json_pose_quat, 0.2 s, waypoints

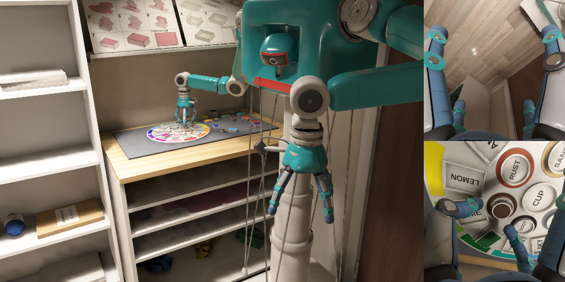R 168 -662 57, 0 0 -100, 89 -47 0, 40, tips 0 -27 124, 92 0 112, 0 27 123, -92 0 112. L 344 423 198, 0 0 -100, 0 -100 0, 126, tips 0 73 123, 73 0 123, 0 -73 123, -73 0 123. Base. Camera 753 869 550, -40 -85 -35, -90 44 -4
{"right": {"position": [0.168, -0.662, 0.057], "rotation": [0.000, 0.856, 0.517, -0.003], "gripper": 0.040, "thumb": [0.000, -0.027, 0.124], "index": [0.092, 0.000, 0.112], "middle": [0.000, 0.027, 0.123], "ring": [-0.092, 0.000, 0.112]}, "left": {"position": [0.344, 0.423, 0.198], "rotation": [0.000, -1.000, 0.000, 0.001], "gripper": 0.126, "thumb": [0.000, 0.073, 0.123], "index": [0.073, 0.000, 0.123], "middle": [0.000, -0.073, 0.123], "ring": [-0.073, 0.000, 0.123]}, "base": [0.000, 0.000, 0.000]}

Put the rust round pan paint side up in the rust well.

{"right": {"position": [0.073, -0.662, 0.070], "rotation": [-0.002, 0.856, 0.517, -0.002], "gripper": 0.044, "thumb": [0.000, -0.029, 0.124], "index": [0.096, 0.000, 0.109], "middle": [0.000, 0.029, 0.123], "ring": [-0.096, 0.000, 0.109]}, "left": {"position": [0.344, 0.424, 0.198]}, "base": [-0.001, 0.000, 0.000]}
